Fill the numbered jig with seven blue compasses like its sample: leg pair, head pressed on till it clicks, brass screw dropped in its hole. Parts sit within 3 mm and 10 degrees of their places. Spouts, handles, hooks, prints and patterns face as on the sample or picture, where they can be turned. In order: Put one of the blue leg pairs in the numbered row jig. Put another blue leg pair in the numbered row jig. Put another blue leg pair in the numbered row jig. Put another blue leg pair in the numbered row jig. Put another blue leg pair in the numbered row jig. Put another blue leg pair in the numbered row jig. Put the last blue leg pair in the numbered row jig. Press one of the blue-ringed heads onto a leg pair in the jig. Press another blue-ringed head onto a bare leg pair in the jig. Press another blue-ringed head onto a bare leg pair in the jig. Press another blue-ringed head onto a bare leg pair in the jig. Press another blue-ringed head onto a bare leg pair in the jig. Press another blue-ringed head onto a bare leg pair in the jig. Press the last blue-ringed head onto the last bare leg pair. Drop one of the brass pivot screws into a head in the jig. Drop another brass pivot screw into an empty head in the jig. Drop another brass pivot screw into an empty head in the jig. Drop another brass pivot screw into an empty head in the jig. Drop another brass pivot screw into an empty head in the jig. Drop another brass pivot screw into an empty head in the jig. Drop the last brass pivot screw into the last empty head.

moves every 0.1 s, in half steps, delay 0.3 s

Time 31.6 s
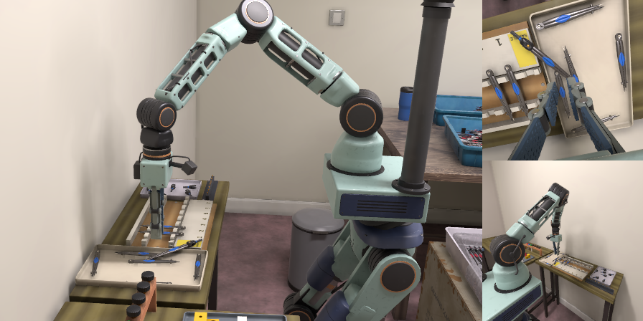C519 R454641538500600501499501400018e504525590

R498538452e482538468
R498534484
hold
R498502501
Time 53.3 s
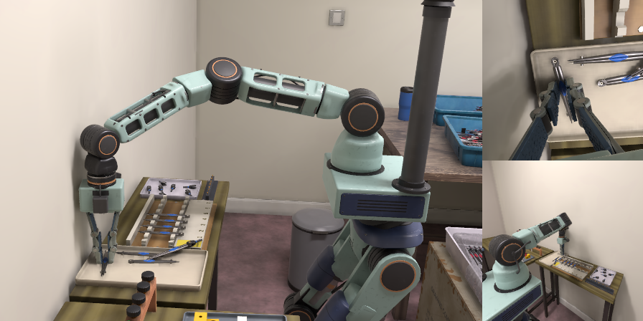C519 R425656538500600500599500514013e490559591

R501472502500504500504
R506448508500518500500
R510434517500536500500
R526442548499552498500
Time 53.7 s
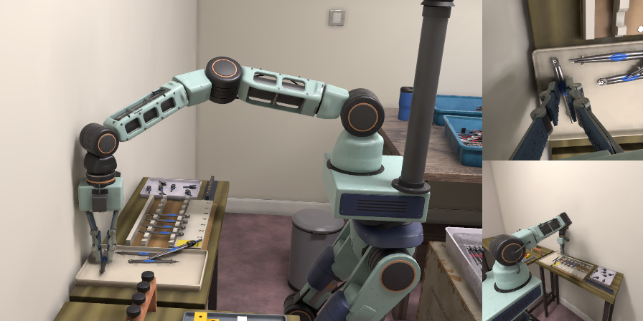C519 R425653538500600500599500512013e490558591

R543462578499562498500
R550480595499566498500e539438585
R553494599499566498500
R555502601500568497500
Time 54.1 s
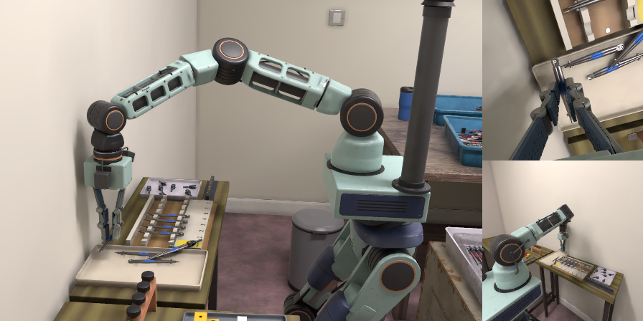C519 R430641548499600500597501476013e495544601

R554500597500566497500
R553500599500566497500e551454555
R553500602499568498500
R553500602499568498500
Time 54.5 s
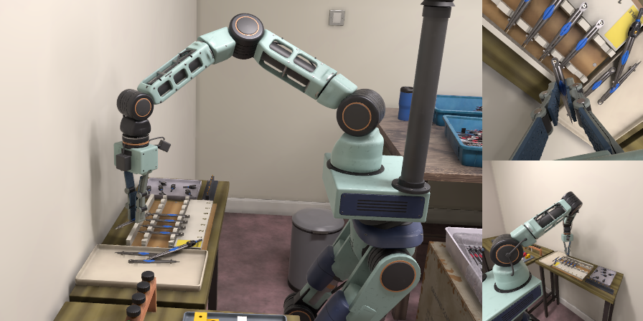C519 R442641570499600500573501432013e506531616

R553500595500564497500
R549508590500562497500
R546518585500560497500e539478527
R531526557500544500500
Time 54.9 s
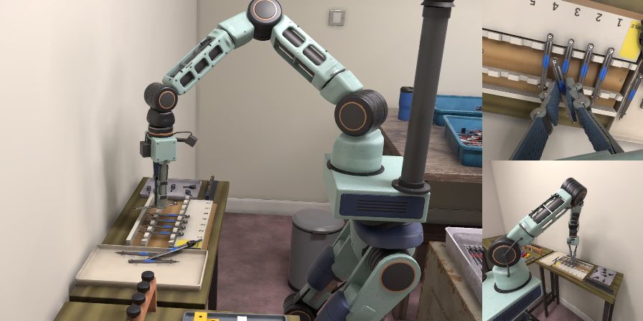C519 R454641592499600500531500405013e518521626

R514530527500528500500
R503520508502514499500
hold
hold
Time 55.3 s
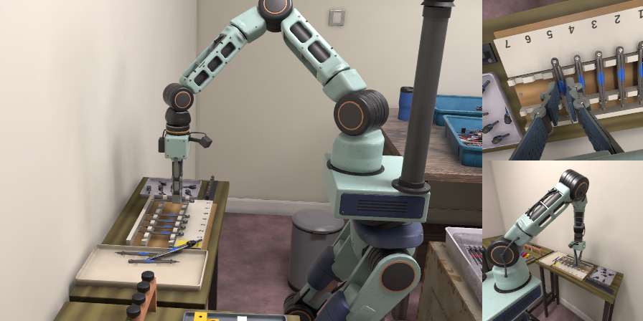C519 R461646605500600500497500400013e523518629

R500500500500500500500
R500502500
R491514501
R484524502
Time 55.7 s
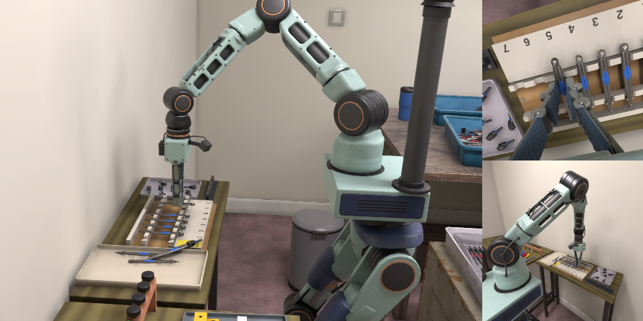C519 R461647605500600500495500400013e522519629

R487526499
R494520499
hold
hold
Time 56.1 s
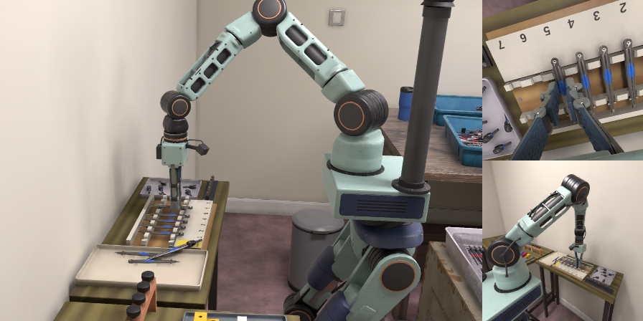C519 R459651605501600500495500400013e519522629

hold
R501502502500500500510
R501502502500500500505
R500502500
hold
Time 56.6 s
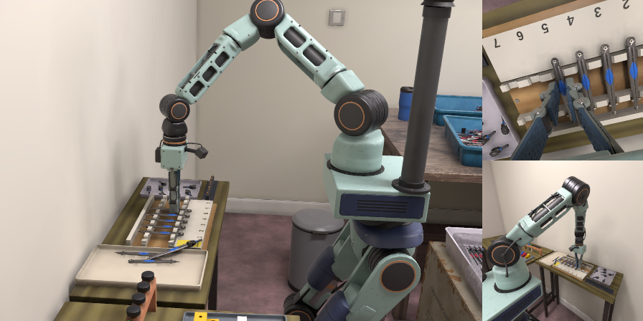C519 R459652605500600500495500400014e519523629

R500492500
R500478500
R500466497500488500500
R499462491500468500500
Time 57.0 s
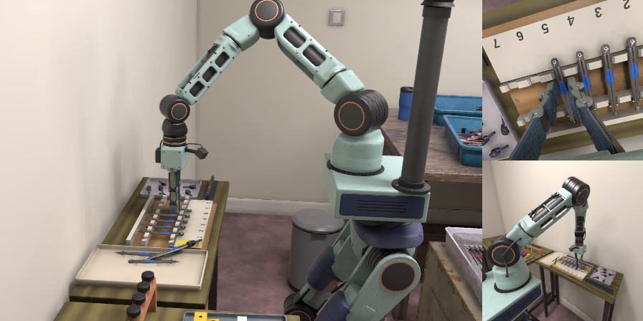C519 R459651605500600500495500400018e519522629

R496464481500450500500e513496511
R492470464500438500500e501504509
R490478451500430500500e492510503
R489490446500430500500e483516497
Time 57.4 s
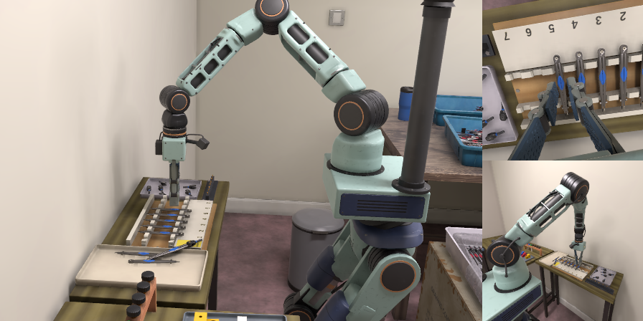C519 R458644603500600500516500401018e522520630

R489496444500430500500e479520495
R489500444501428502500e477522495
R491500445501430502500
R489500444500428500500
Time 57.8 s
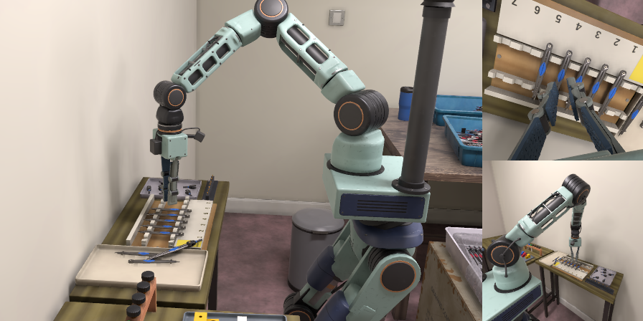C519 R456641591500600500564500424018e519523630

R488500442500428500500
R489500444500430500500
R491500445500432500500e474530491
R489500444498430501500
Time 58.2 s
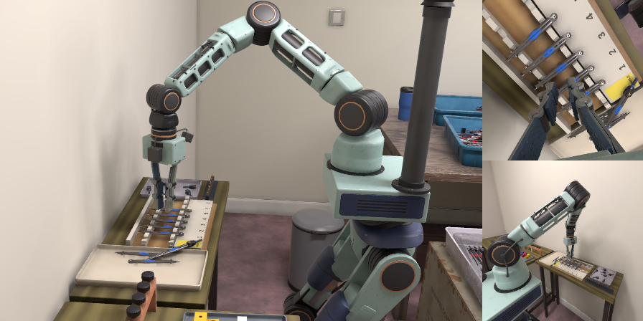C519 R453641579500600500595500468018e513528627

R488500442498428501500
R489500444500430500500
R488500445501430502500
R488500445500428503500e474530477
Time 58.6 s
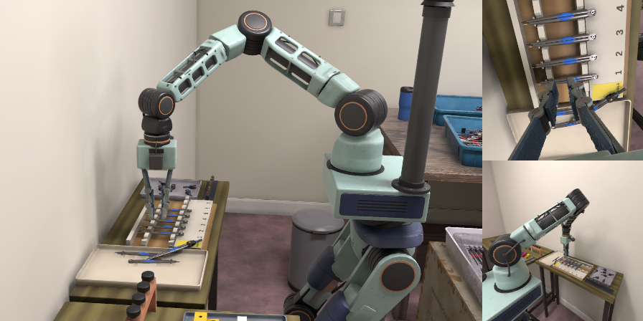C519 R451641567500600500598500521018e507534624

R491500445500428500500e474534477
R491500445500432500500e476532473
R489504444498430501500
R489506444498428501500
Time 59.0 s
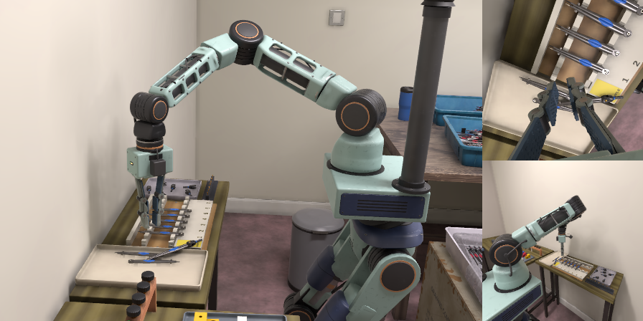C519 R449640555500600500572500569018e501541618

R490514451501432502500
R493526459501434502500
R495532472498442501500e484536484
R496528488498460501500e490528497
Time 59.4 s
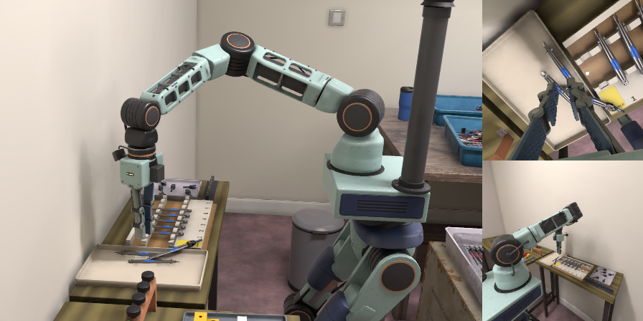C519 R446642543500600500528500596018e496547610

R498518497498476501500e496516501
Re498506501
hold
hold
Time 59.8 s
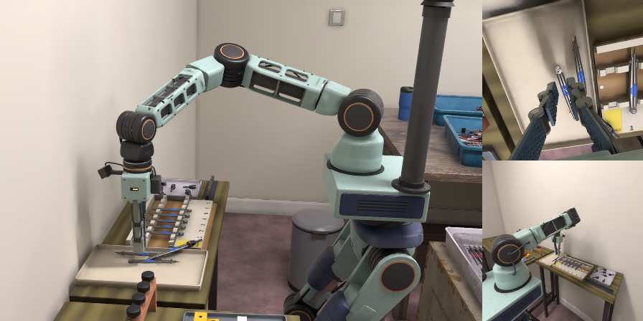C519 R445648539500600500495500600018e494553608

hold
R497520500
R494538499
R496538498
R499526498
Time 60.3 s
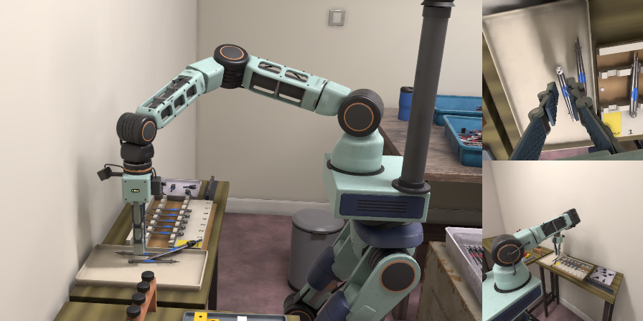C519 R445650539500600499494501600018e494554608

R500512500501502502500
hold
hold
R500500500500500500491
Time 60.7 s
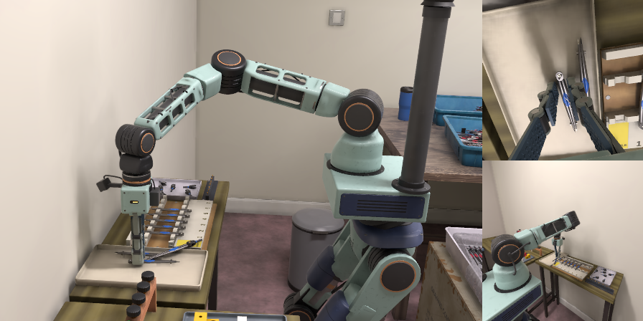C519 R445656539500600500495500600018e493557606

hold
hold
hold
hold
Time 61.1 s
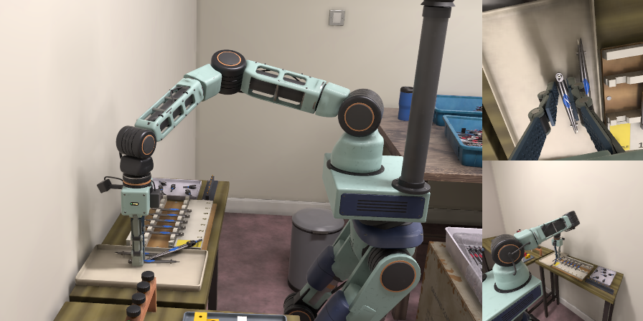C519 R445656539500600500495500600013e493557606

hold
R497500500
R493500497
R490498493
R487498489
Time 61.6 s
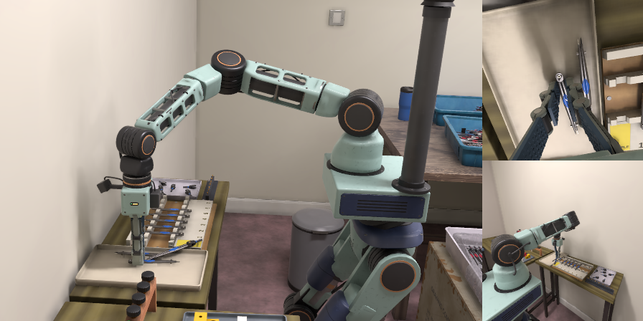C519 R444656539500600500495500600013e493557606

R486500488
R488500484
R489500478
R493500476e494512477
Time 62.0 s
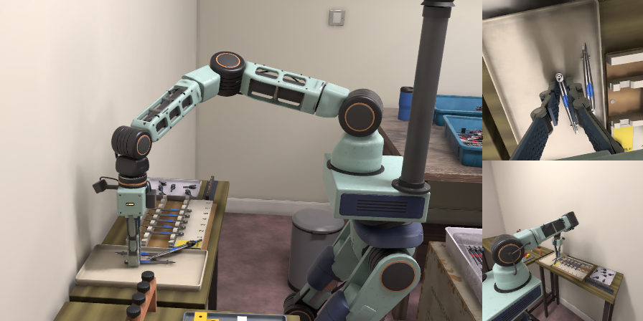C519 R442655536500600500495500600013e492558603

R495502479e496512483
R498500487
hold
hold
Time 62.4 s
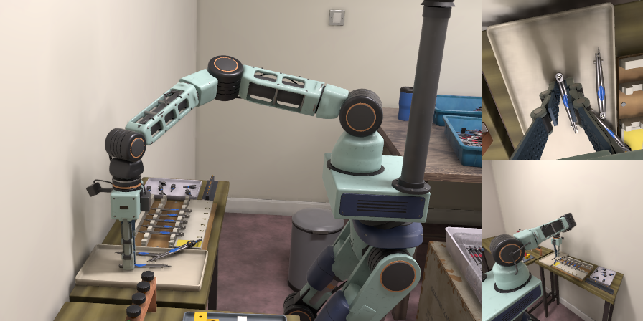C519 R440656532500600500495500600013e491560599

R500500500
R500500500500500500510
R500500500500500500505
hold
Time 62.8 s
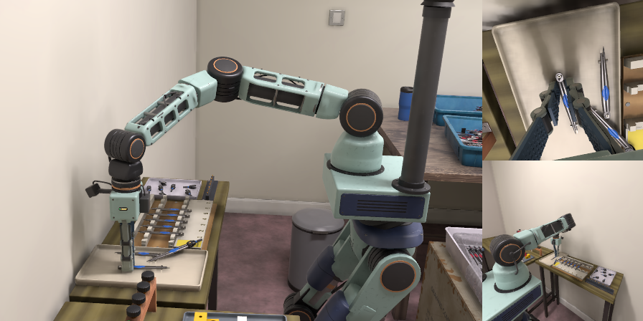C519 R440656531500600500495500600013e491560598

hold
R502500499
R512498499
R523498501
R527500503
